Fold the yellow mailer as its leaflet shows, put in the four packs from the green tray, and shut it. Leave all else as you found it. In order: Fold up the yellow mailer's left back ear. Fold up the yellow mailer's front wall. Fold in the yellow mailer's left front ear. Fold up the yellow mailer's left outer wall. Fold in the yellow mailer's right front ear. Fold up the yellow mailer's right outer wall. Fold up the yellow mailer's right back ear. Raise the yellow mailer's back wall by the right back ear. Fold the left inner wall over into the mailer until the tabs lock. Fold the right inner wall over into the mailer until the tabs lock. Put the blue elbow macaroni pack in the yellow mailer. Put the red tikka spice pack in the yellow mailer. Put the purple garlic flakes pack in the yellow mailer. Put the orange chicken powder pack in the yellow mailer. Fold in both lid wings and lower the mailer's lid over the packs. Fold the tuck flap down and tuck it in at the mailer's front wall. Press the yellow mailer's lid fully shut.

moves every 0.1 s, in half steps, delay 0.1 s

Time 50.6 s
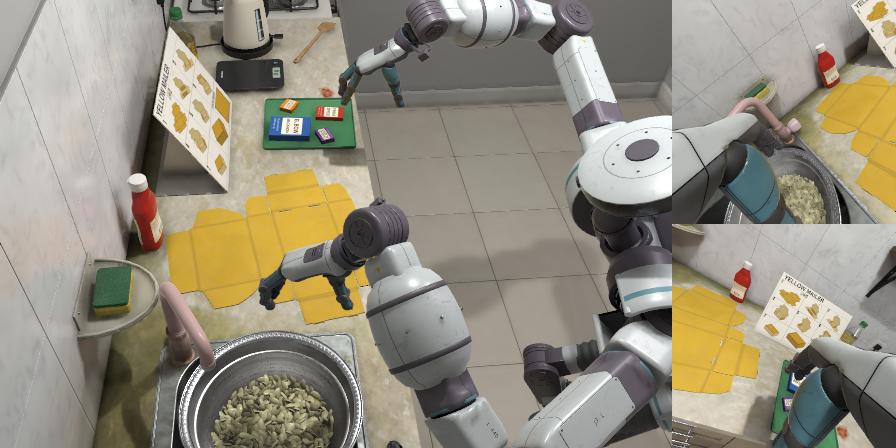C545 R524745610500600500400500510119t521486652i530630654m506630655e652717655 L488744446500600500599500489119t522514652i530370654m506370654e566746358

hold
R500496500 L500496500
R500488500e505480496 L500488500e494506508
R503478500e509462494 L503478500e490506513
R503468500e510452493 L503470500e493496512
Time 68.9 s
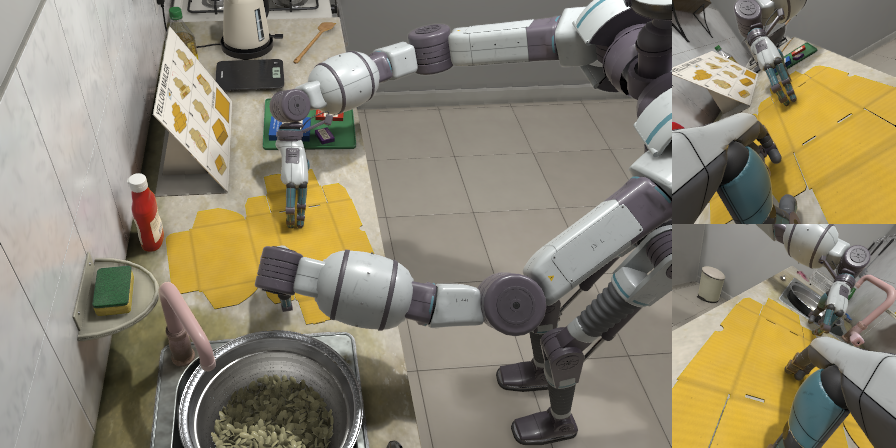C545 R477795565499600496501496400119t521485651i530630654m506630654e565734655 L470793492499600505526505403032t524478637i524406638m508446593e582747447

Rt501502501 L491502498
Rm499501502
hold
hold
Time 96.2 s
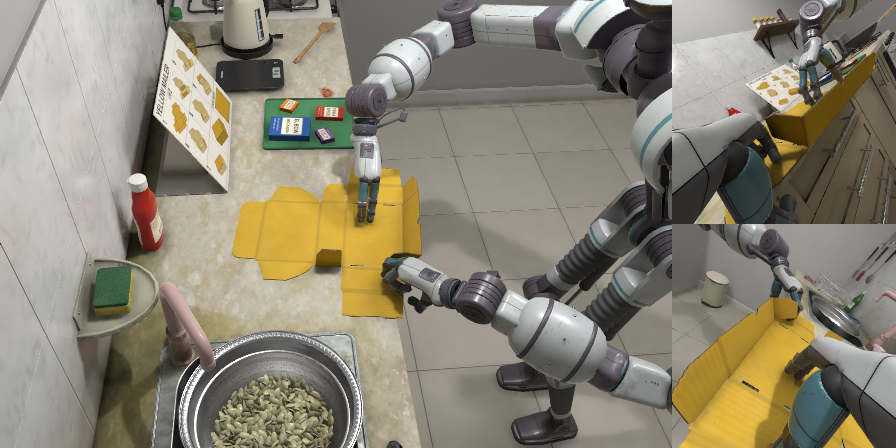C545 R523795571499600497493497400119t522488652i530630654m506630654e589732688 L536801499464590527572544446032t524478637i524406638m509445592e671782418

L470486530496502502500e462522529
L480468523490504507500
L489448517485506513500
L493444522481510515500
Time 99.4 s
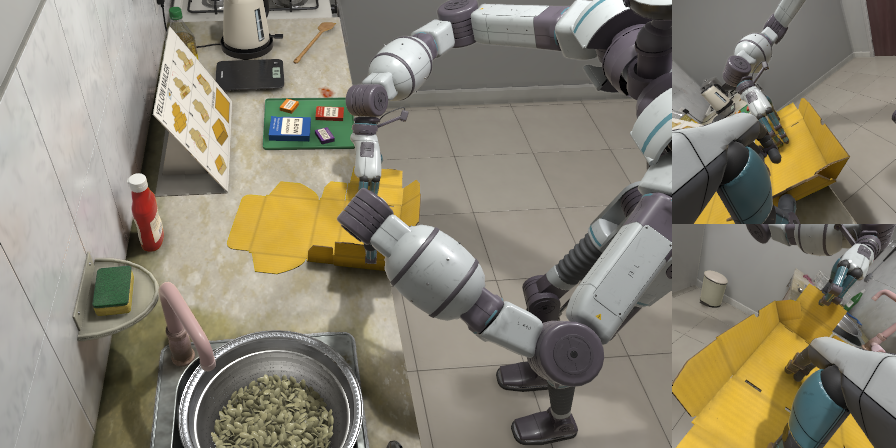C545 R523794572500600498493498400117t520491652i530630654m508628656e589731689 L519767507500600510495510401030t524477636i525409635m509445592e603752424

R507412530503510500500t501496500m498502499e512452530 L452472572483500499500i501510500
R519424535501522498500t502495500e528454539 L466500600483500499500i501510500
R527446531500532497500e537464541 L484526603489500501500t500496497i500501499
R529460525500536500500 L498558579t501489495i501505497m500500497
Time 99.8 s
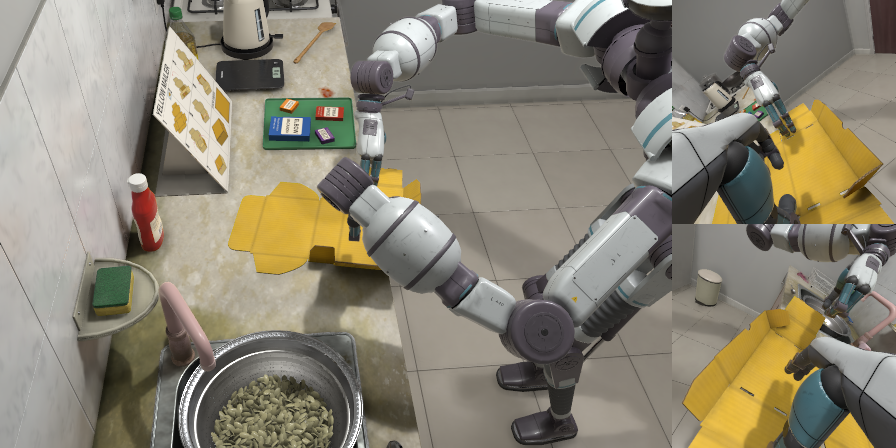C545 R526778579500600500481500402119t521487652i530630654m506630655e594721697 L510762521501600501495501400024t524477636i526422635m509445592e589749438

R528466519500536500500 L503582545t500498498i500503501m500500501
R528470516500538500500 L504580518t500498500m500500501
R527470521500538500500 L501562506t500497501
R526474522500534500500 L502534501t500492500i500501500
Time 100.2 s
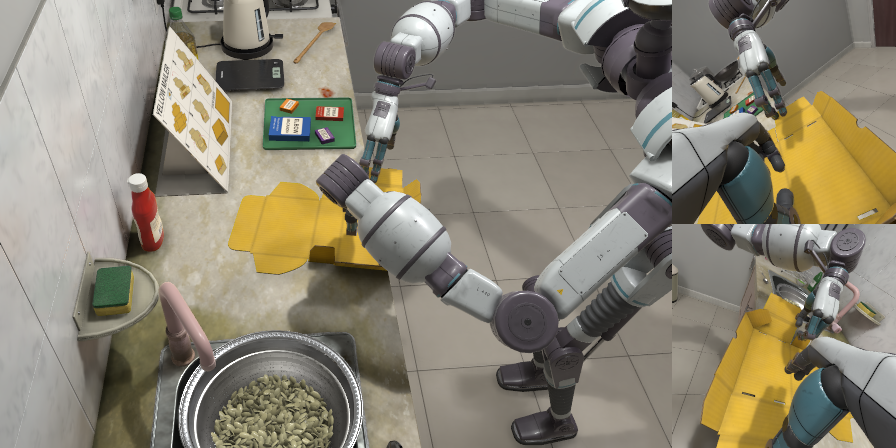C545 R532770583500600500454500411119t522486652i530630654m506630655e603717704 L510777530500600500495500400016t524472633i526424636m509445593e590756442

R523478520500530500500 Lt500490500
R514488511498518499500 Lt500496499i500503499
Lt501494497i502509496m500500498
Lt500501500i500499500m500500501
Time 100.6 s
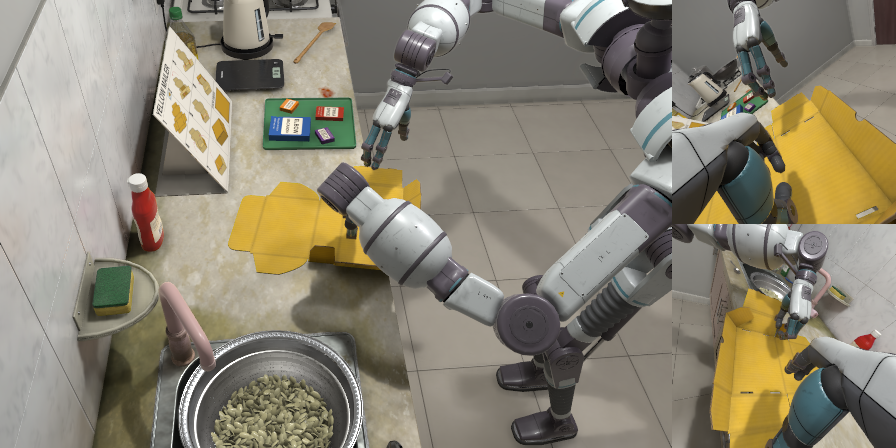C545 R536766587500600499439499421119t522486652i530630654m506630655e607715707 L511779530500600500495500400006t524462633i527427635m509445593e591756442

R498502499 Lt500499501m500500501
L500502500i499497501m500500501
Lt500493497i501506497m500500497
L503500502t500498500i500499500m500501500
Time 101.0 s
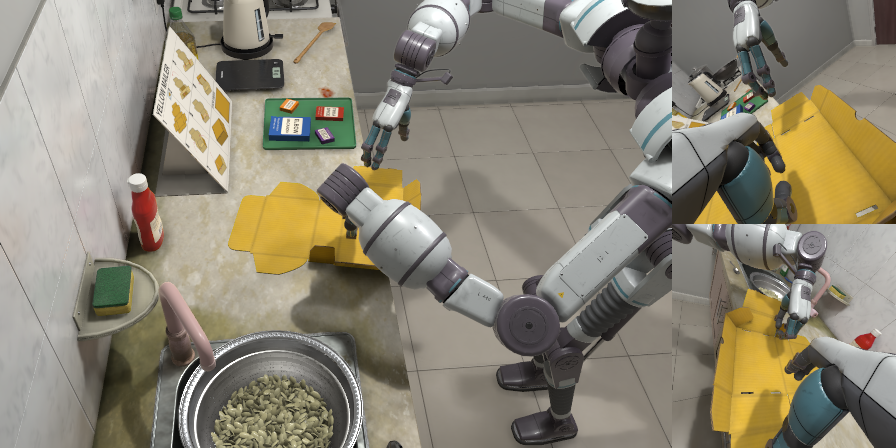C545 R536766587500600499439500421119t522486652i530630654m506630655e607715707 L510780530500600500495500400005t524461633i527426635m509445593e591756442

R502502501 L504500501t500499501m500500501
Li499496502
hold
hold
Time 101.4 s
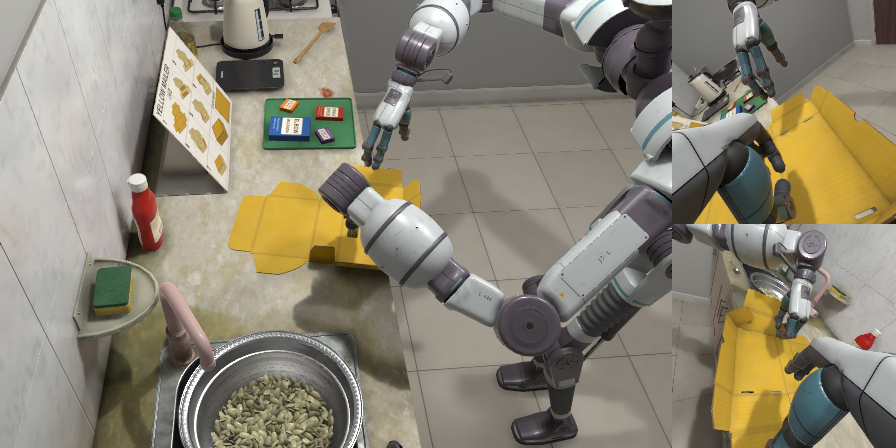C545 R536766587500600499439500421119t522486652i530630654m506630655e607715708 L511780530500600500495500400003t524459634i527425635m509446593e591756442

hold
Rm500499500
Ri498500500m500479498
Ri495500499m500446482
Ri493500499m502433453
Ri494501499m502453445
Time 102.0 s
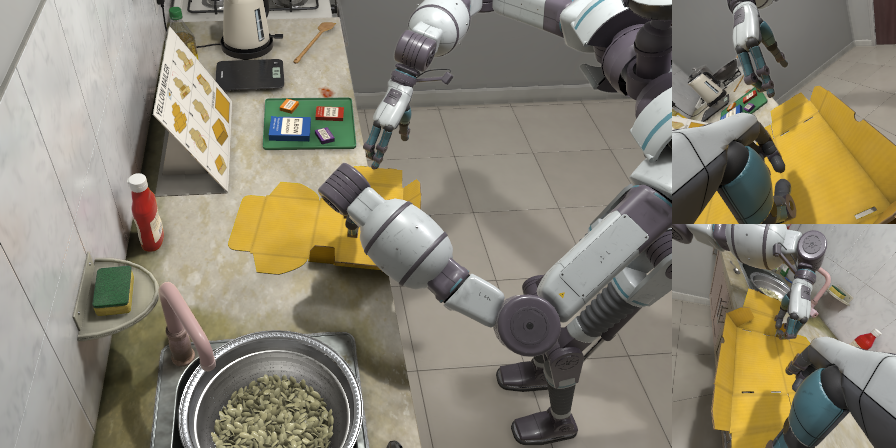C545 R536766587500600499439500421093t522487652i525626654m506573633e607715708 L511780530500600500495500400003t524459634i527425635m509446593e591756442

Rm502481460
hold
hold
hold
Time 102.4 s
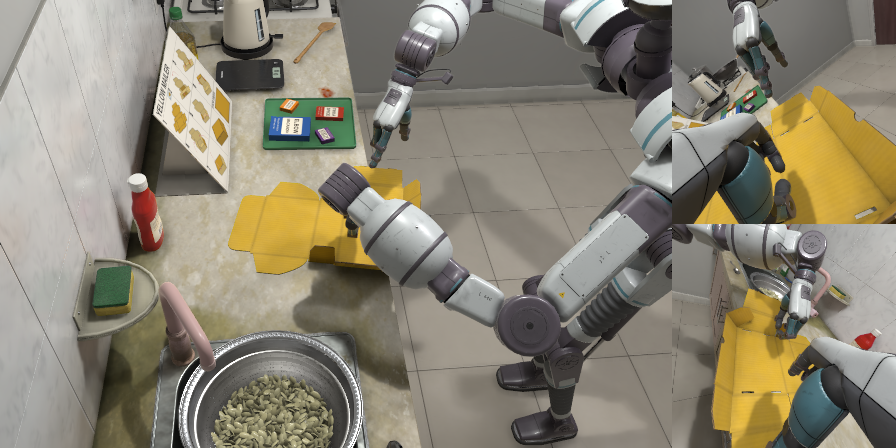C545 R536766587500600499439500421085t522487652i522630653m508554593e607715708 L511780530500600500495500400003t524459634i527425635m509446593e591756442

R504504498500504500500t500508501i500497501 L495524504500502500500
R509510494500510500500t500511501i500493502 L491550506500506500500
R513516490500514500500t500512501i500490502 L490570507500508500500
R517518488500516500500t500511500i500490501 L487574507500508500500
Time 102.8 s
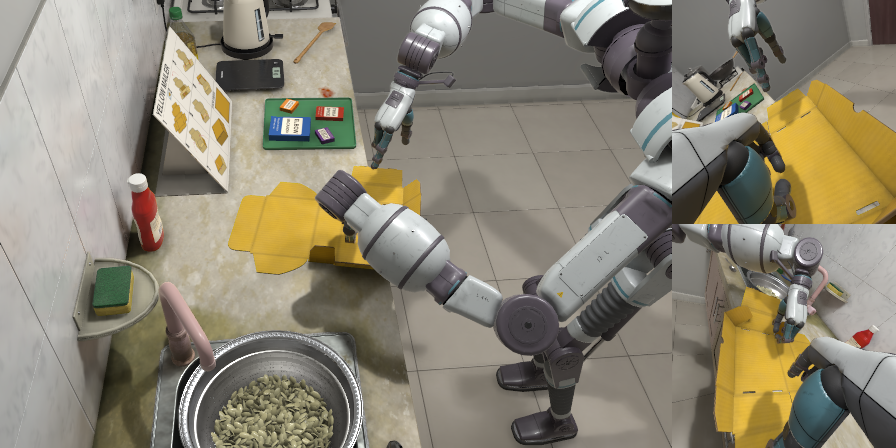C545 R537768586500600499434500425070t522497653i522622655m508554593e608716707 L509789531500600500491500400003t524459634i527425635m509446593e592759444

R520522487500518500500t500511500i500491500 L490562507
R520522487502520501500t499511500i499491500 L495542504500502500500
R521520486502518501500t500509497i500490500 L500532500
R521522486500518500500t501510491i500490497 L503528500
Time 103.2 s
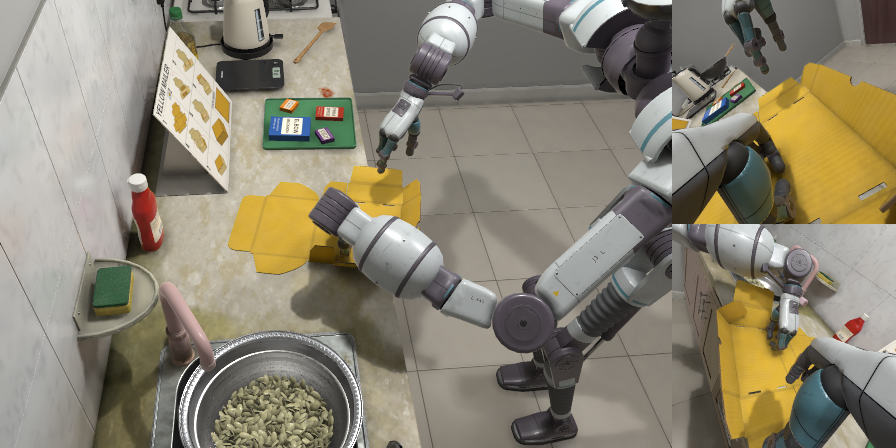C545 R542772583500600500424500435050t521511653i521609655m508554593e607719706 L508799532500600500489501401003t524459633i527425634m509446593e592762447

R520522487500520500500t502510484i500490492e493512492 L503524500
R518524486500518500500i500494492
R515522487500518500500i501496492 Li500498502
R517522485501518498500i502496492 Lt500497500i500500501m500500499
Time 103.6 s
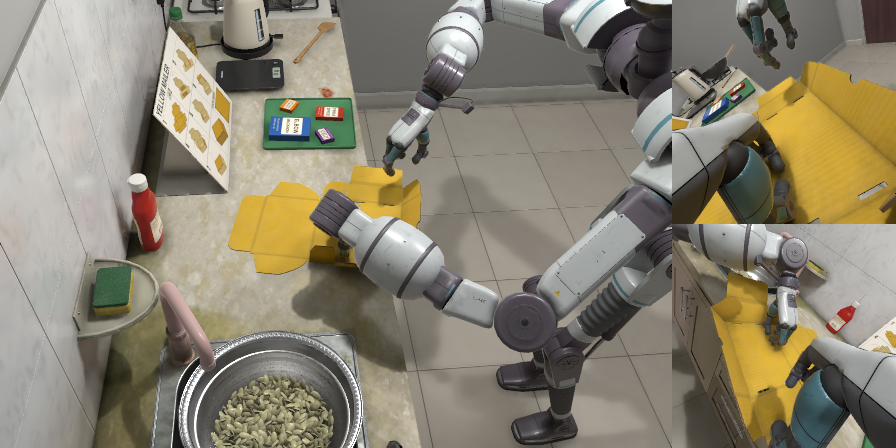C545 R547777580500600499415500447034t524522637i522598646m508554593e606723704 L508799532500600501489501401003t524459632i527426634m509446593e592762448

R515520487500518500500t500501499i500499498 Lt500495499i500503500m500501496
R514520488500518500500t500504499i499499503m500500498 Lt501492498i501505499
R513516490500514500500t500500499i500499498m501500500 L502522497t501493498i501506499m500500496
R509510492502510501500t500500501i501498498 Lm500500496
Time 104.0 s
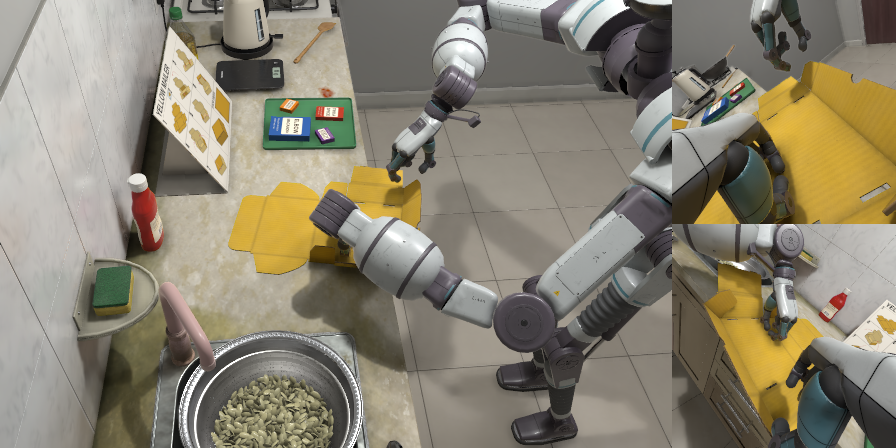C545 R551782578500600499409500458031t524524636i523595644m508554592e604728702 L508800533500600501489501401000t525452630i528430631m509446589e592763448

R504504495502506501500t500504501i501494498m500500498 Lt500499501i500501502m500500496
Rt500509499i501490498m500499496 Lt500502502m500500496
Rt501509498 Lt499504502i499498503m500500496
Rt501505499i501496499m500500496 Lt499505503i499497504m500500496
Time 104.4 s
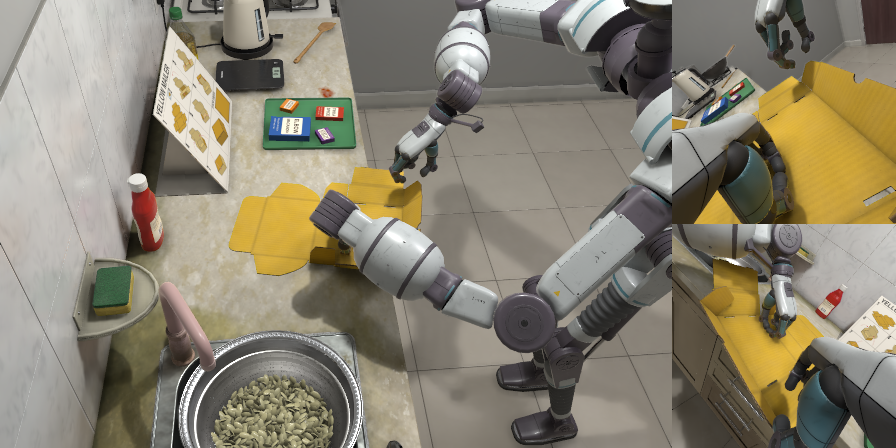C545 R551782577500600500408500460019t524531636i525586640m509553589e604729701 L508800533500600501489501401000t525451630i528431631m509446583e592763448

Rt500491501i499509498m500501504 Lt499505503i499496504m500499498
Lt500506503m500499501
R495502496 Li499495504m500500504
R492502497 Lm500500505
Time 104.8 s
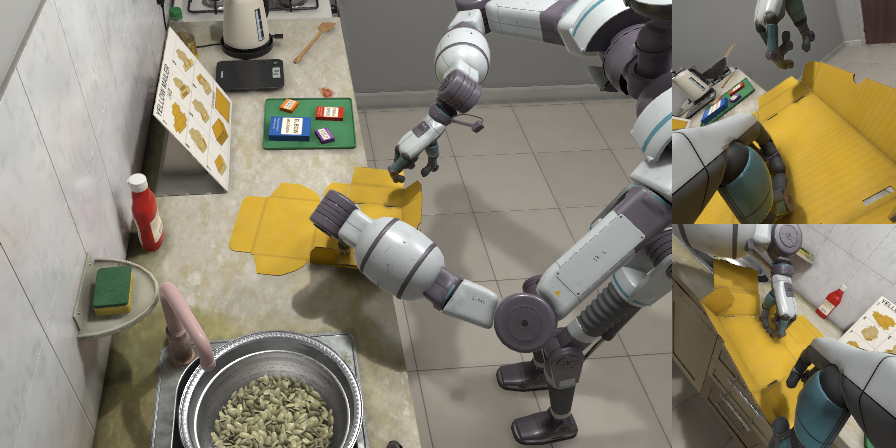C545 R551782577500600500408500460031t524523637i524594638m509554593e603729701 L508800533500600501489501401000t525452630i528431631m509445583e592763448

Lm500500505
R496500499 Lm500500504
hold
Lm500500502
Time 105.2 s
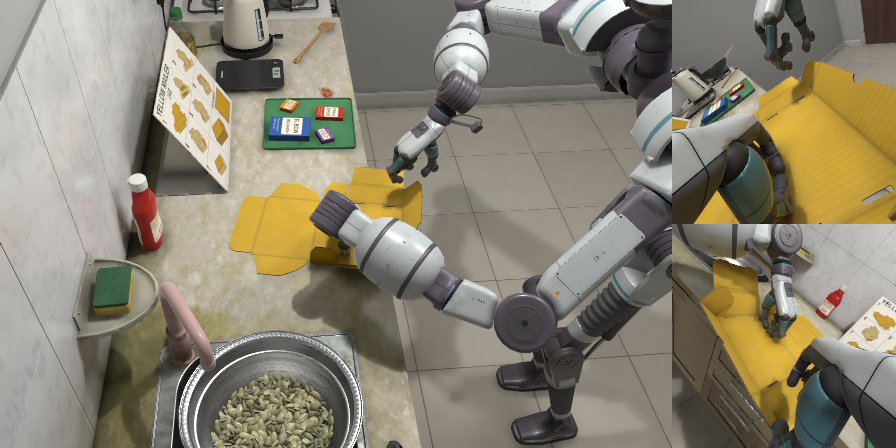C545 R551782577500600500408500460032t524522637i524595638m509554593e603729700 L508800533500600501489501401000t525453630i528430631m509446589e592763448

R498508499 Lm500500502
R498528496
R496550495
R495568494
R487562490500494500500e499520492 Lm500500501
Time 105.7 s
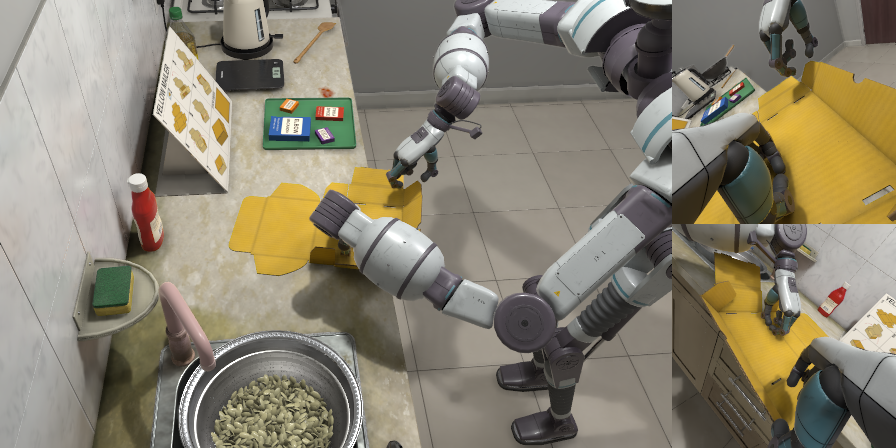C545 R551789576500600500408500460033t524522637i524595638m509554593e604734699 L508800533500600501489501401000t525453630i528430631m509446591e592763448

R467530490500482500500 Lt500504503
R451496488500472500500
R452478483500466500500t501503499
R460476477497462500500t501504499 Lt501501502i499496503
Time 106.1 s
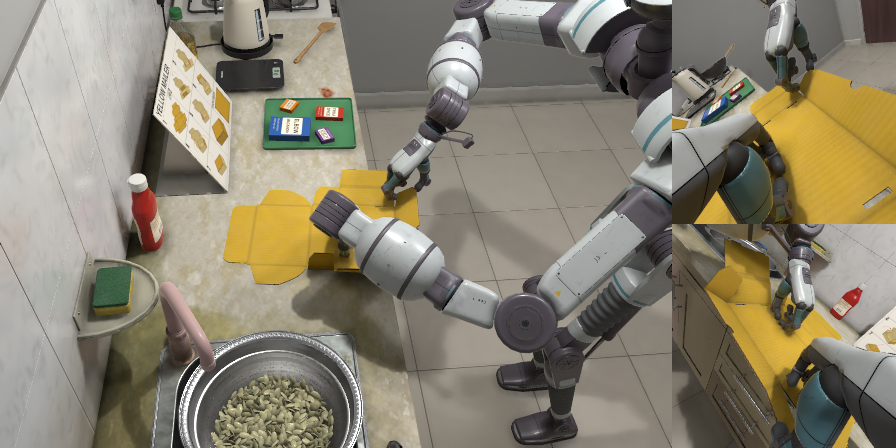C545 R545794574500600501416501447036t522519638i524595638m509554593e601731699 L508799532500600500489500401000t523457631i528430632m509446591e592762447

R465478470497462500500t502505498
R468484466500462500500
R470488460500462500500t501506498
R474492455497464500500t501505498e461488472
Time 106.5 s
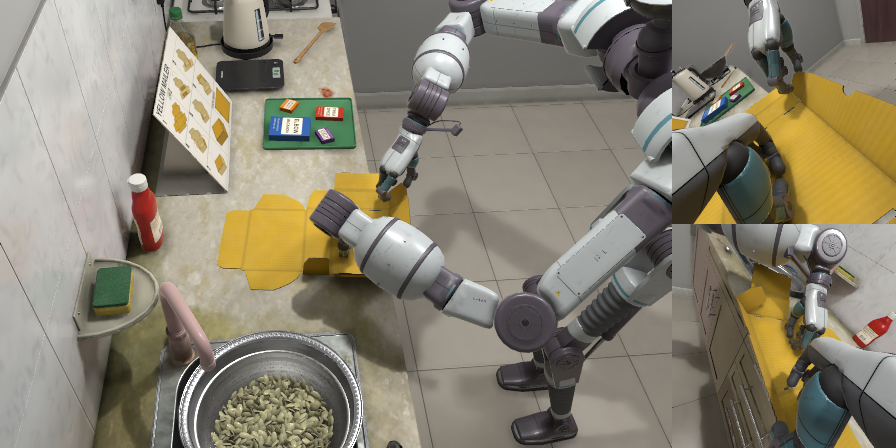C545 R540789569500600501434501425034t524520637i524595638m509554593e595727695 L508799532500600500489500401000t523458631i528430632m509446591e592762447

R481500450497464500500
R486506449497462500500t500505499
R491512446498462499500
R497516442497464500500
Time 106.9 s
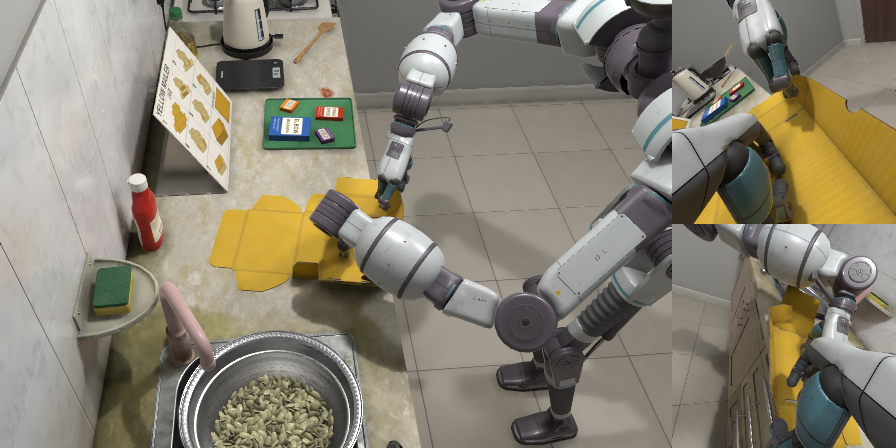C545 R538787560500600501457501410033t526521636i524595638m509554593e586726688 L508799532500600500489500401000t523458631i528430632m509446591e592762448

R506524439497464500500t497505500
R514532443497468500500t496505500
R518534451497476500500t494506500
R516524469497486500500t492506500
